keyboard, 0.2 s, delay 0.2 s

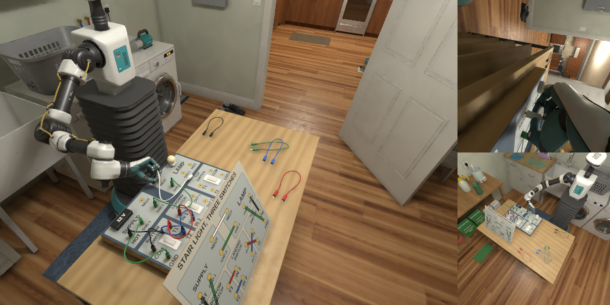R -256 773 685, 83 54 -16, 15 5 99, 0, tips 15 37 105, 19 59 108, 7 45 63, -10 43 56, -22 42 51. Base. Camera 830, 2 67 74, 100 -3 0

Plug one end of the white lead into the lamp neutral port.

> d1 r3 z6 thumb 0 -1 1 index 0 1 0
